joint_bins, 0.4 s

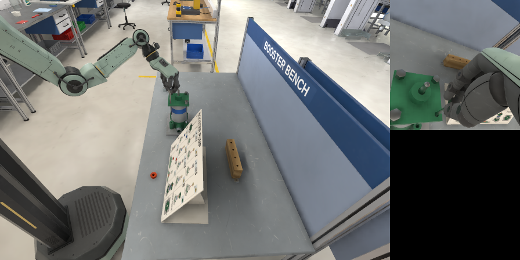R joints -3 27 90 -33 -94 53, 704 -74 282, 3 -2 -100, 51 -86 3, 7, tips 20 40 148, 31 62 150, 8 71 149, -13 51 68. Torso joints 841. Base. Camera 317 -859 808, 42 60 -68, 84 -54 4

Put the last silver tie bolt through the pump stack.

129 122 112 130 146 140 0 128 128 128 128 128 128 128 128 128 128 128 128 128 128 128 128
